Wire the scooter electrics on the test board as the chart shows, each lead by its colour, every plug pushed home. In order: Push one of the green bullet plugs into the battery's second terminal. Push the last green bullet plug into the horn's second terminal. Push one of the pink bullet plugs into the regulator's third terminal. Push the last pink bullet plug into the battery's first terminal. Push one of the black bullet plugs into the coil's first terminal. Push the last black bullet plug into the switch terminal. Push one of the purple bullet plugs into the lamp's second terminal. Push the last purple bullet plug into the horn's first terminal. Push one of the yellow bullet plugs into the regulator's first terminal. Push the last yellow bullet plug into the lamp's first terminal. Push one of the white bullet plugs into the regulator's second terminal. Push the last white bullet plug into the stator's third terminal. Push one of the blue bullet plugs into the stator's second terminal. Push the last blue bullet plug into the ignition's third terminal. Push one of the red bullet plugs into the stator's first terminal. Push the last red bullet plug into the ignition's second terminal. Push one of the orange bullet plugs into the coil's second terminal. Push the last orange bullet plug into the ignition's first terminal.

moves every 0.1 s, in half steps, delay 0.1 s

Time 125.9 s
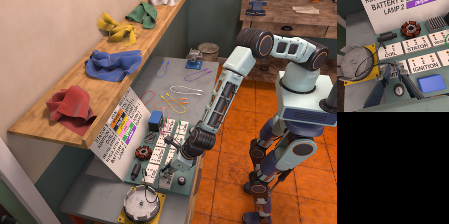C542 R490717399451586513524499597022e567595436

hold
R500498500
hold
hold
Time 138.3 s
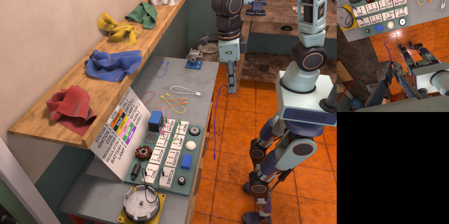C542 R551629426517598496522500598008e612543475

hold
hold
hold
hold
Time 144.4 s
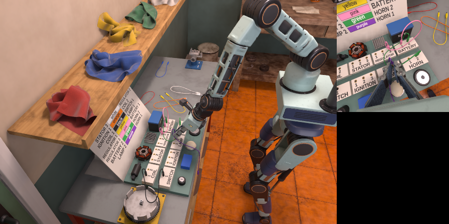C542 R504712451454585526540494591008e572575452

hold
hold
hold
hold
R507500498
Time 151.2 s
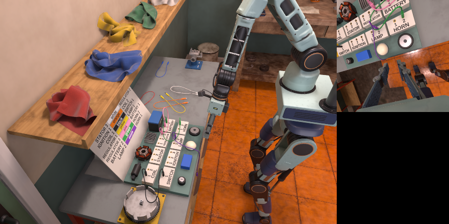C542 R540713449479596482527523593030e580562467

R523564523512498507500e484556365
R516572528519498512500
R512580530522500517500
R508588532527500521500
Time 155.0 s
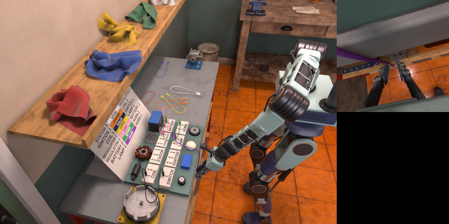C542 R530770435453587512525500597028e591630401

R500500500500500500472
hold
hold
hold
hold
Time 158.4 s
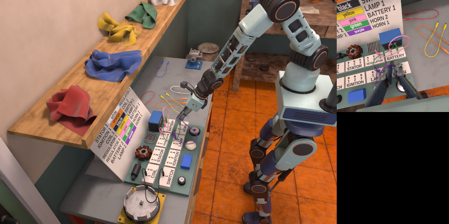C542 R507707467452587513525499597008e581569445

R500520500
hold
hold
hold
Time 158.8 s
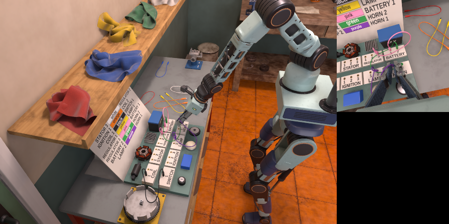C542 R507709467452587513524499597008e579571444

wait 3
R503504500499500502500
R507508498
R507510498498500503500
R504508498
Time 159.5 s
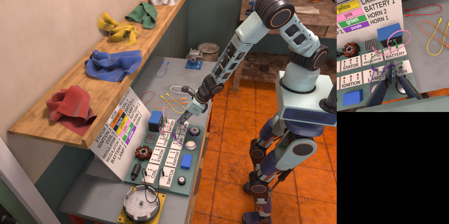C542 R508710467451586512524501597008e579572444

R500506500
R496506502
hold
R496504502
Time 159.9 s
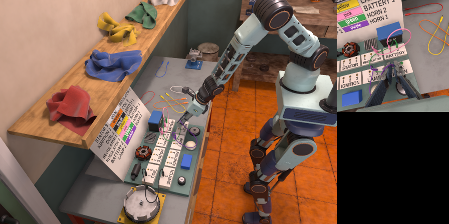C542 R508712467451586511524501597008e578572444

R496504502
R496506502
R496506502
R496506502
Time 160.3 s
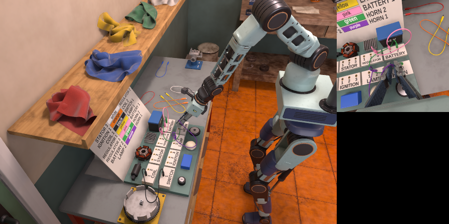C542 R507713467451586511524501597008e577573444

R500498500
hold
hold
hold
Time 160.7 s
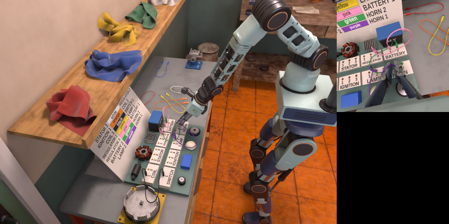C542 R507712467451586511524501597008e577573444

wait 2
R500504500
R501506498
R501508498
R501508498
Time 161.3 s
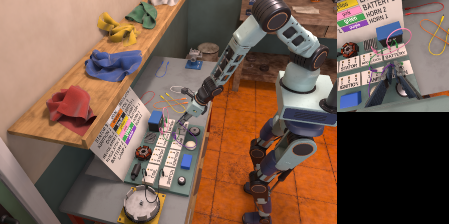C542 R507713467450586512525501597008e577574443

hold
hold
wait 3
R501510498
R503516500
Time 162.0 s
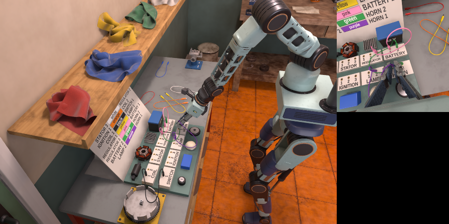C542 R507713467450586512525501597008e577574443

R503518500
R503518500
R503522500
R503526500
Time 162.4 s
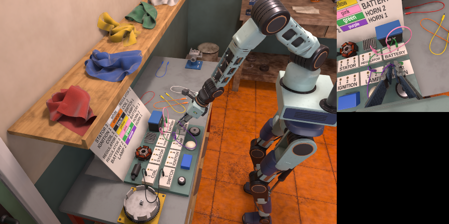C542 R507715467449585511525502597008e576576442

R503524500
R503524500
R503526500
hold
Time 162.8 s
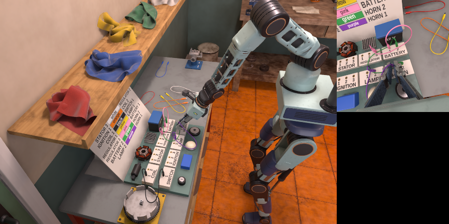C542 R507716467449585512525502597008e575577442

hold
R503514500
R503504500499500494514
hold
R502502501
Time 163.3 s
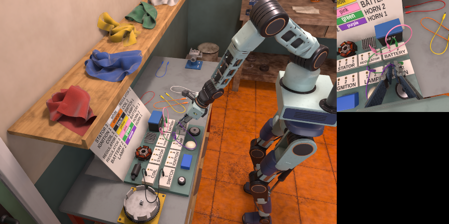C542 R507716467450586512525501597012e575576443

hold
hold
hold
hold
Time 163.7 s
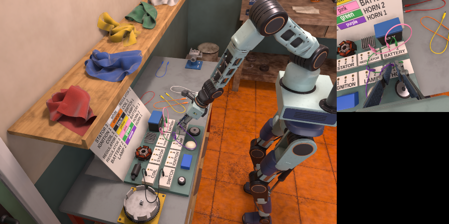C542 R507716467451586511525501597020e575576443

hold
R503484500
R507464498
R512442497
R515428497
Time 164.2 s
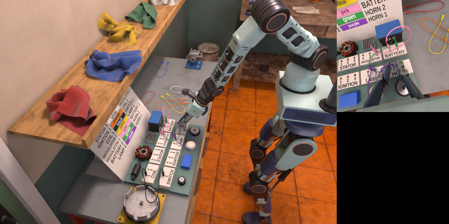C542 R509711467451586511525501597021e580570445

R517416495
R519412495
R519424495
R515440497
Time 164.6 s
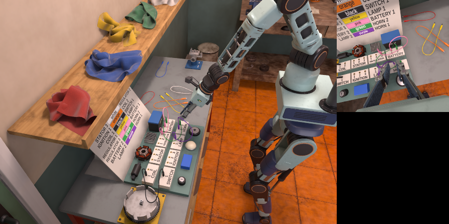C542 R513693466451586511524502597022e594557449

R510460497
R507474498
hold
R500496500
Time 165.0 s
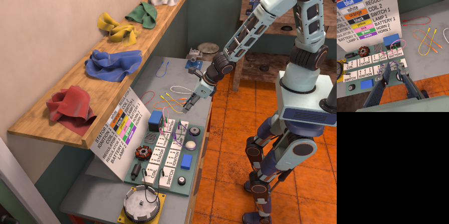C542 R515685466451586511525501597022e600553451

hold
hold
hold
B505495500
B514488500
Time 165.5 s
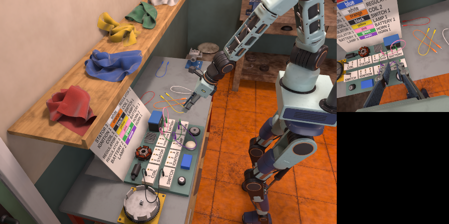C542 R515684466451586511525501597022e600553452

B524479500
B530474500
B533471500
B533471500
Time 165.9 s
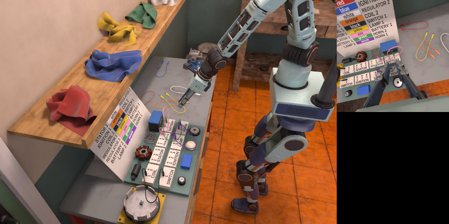C542 R507685477451586512525501597022e591553464

B529474500
B521481500
B512490500
hold
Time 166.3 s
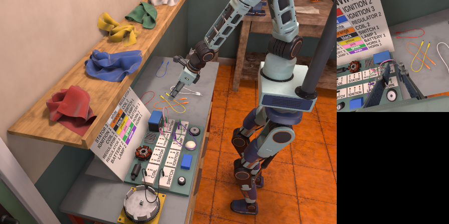C542 R498685490451586511525501597022e583553476

hold
hold
hold
hold
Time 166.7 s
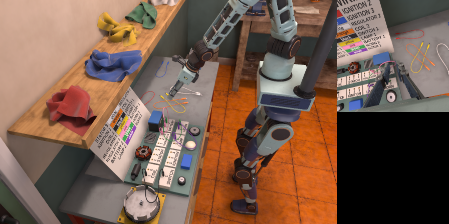C542 R498684490451586511525501597022e584553475

hold
R503510515504490498500
R504520534507480495509
R505530549509472492500
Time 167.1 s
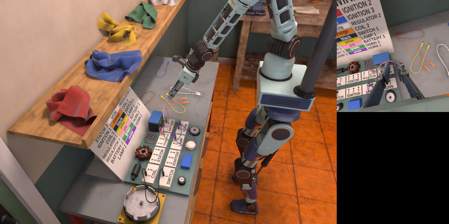C542 R498686492451587511520499598022e581553479

R508536557510464490517
R509540563514458488500
R509540566517454485500
R510538559518452484500
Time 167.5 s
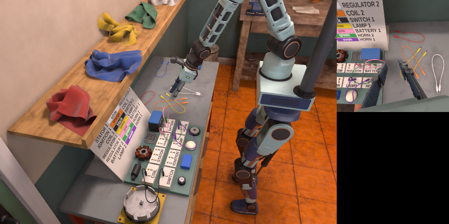C542 R500694505456589507492489599040e572555495

R506534553521452483500
R505530545522454482500
R505526539523456480500
R504520534525458481500
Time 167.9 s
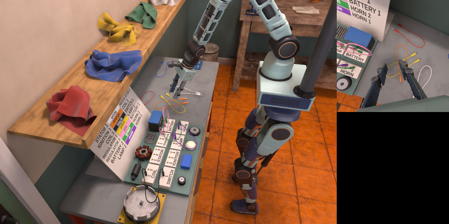C542 R501701516466594507456477587040e566559508

R505516527526458483500
R502512520528458481500
R500508516530460481500
R497506513532462482500
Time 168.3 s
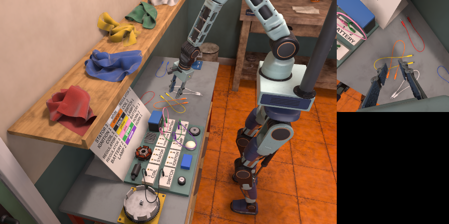C542 R502704521475595517428470562040e563562508

R497504508532462482500e479516471
R496502505535464482500e480516467
R493500505536464483500
R493498502535464484500
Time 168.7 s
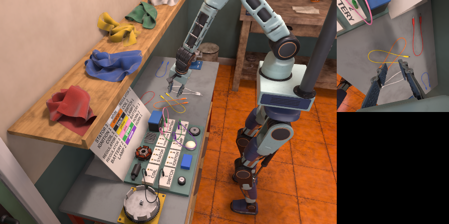C542 R501705523481592535410470531040e558566501

R492496504537462486500
R489496507537464486500
R487498507538464487500
R486502512537464488500
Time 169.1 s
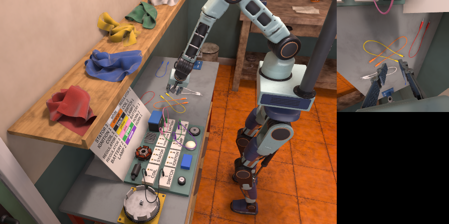C542 R499705524479582553403477497040e555571491

R483504515537462491500
R480508522538460494500
R476512527537460496500
R472526536535462497500
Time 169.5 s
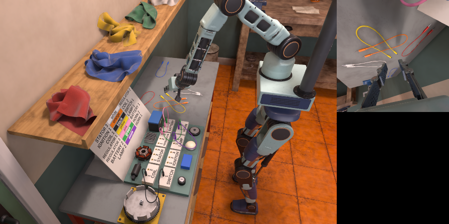C542 R495706528466567566407488464040e551579480

R469542542536464500500
R470556538527470501500
R477560530516480502500
R486550522506490502500
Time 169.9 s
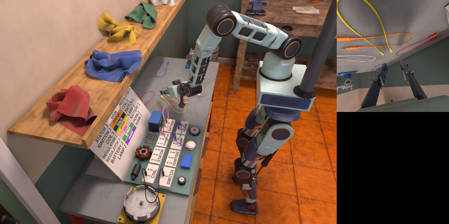C542 R488715536450552570419500442040e543597474

R495536513
R498518506
hold
R500500500500500500500
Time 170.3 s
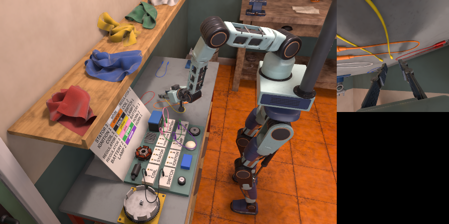C542 R487722539448550569420500440040e541602475

hold
hold
R500502500500500500478
R500504500
R499508502
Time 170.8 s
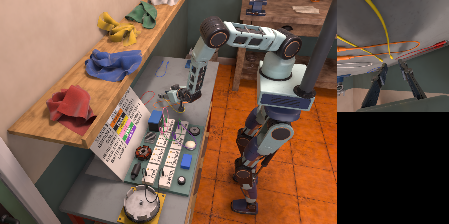C542 R487722539448550569420500440029e540602475

R499510504500502500500
R499510504
R499510502
R499510502500502500500
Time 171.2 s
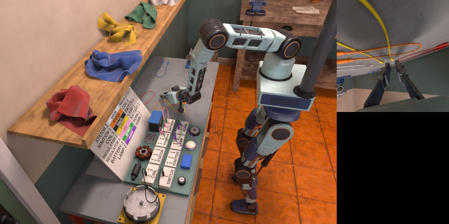C542 R487724539448550570420500440018e540604475

R498508503
R498508503
R496508505
R496508505
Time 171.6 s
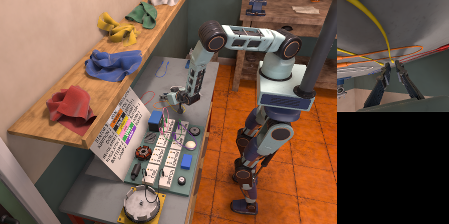C542 R486726540449550570419500441018e539606476

R495508503
R495508503
R495508506
R500500500
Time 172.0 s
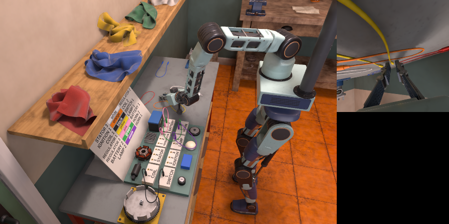C542 R485727541449550570419500441018e538608476

hold
R501500498
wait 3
R500502500500500500495
R500504500500500500482
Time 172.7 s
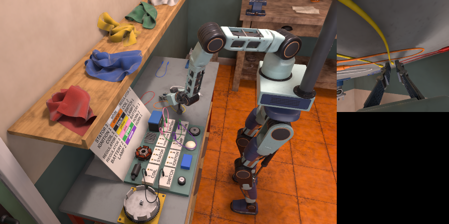C542 R485727541449550570419500441018e538608476

hold
hold
hold
hold
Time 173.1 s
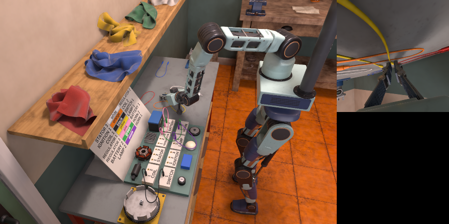C542 R485727540449550570419500441008e538608476

hold
hold
hold
R507482495498502499500
R510456487495506496500
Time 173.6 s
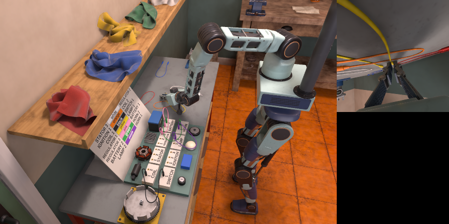C542 R486726540449550570419500441008e539606476

R514430478494512495500
R521414470492518494500
R527402463489526491500
R532396459486530489500
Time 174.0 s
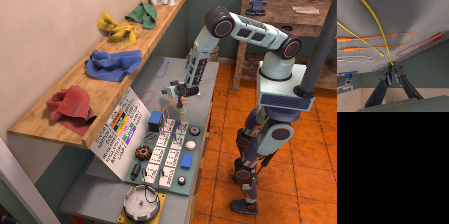C542 R490709534460557572413500452008e547586477

R535392456485534490500
R536390457485536490500
R537392456485536493500
R539392457485536496500
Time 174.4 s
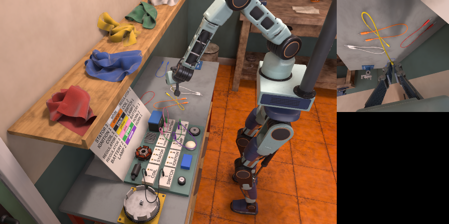C542 R498685524481567572403501474008e561566484

R542392457486536499500
R542392459487538500500
R542390462490538503500
R546390465493538505500
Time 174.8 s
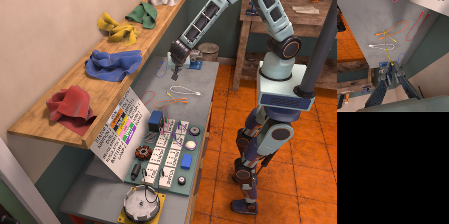C542 R506662516498574567400498500008e574555489

R550392465497538508500
R552392467501540511500
R556396460503544512500
R560406450503546512500
